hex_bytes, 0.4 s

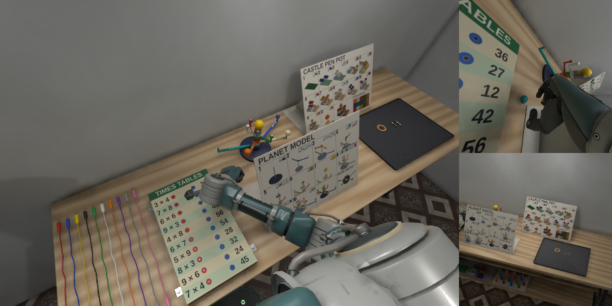R 23 743 382, 44 90 -1, -4 3 100, 15, tips 17 25 106, 17 68 107, 6 43 74, -10 41 66, -21 39 59. Base. Head -26 54. Camera 790, 0 81 59, 100 0 0

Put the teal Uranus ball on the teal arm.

836821897973796A5AD9E80080F8008008027EF8087FF8078027F78087FD7FD80D800800800800800
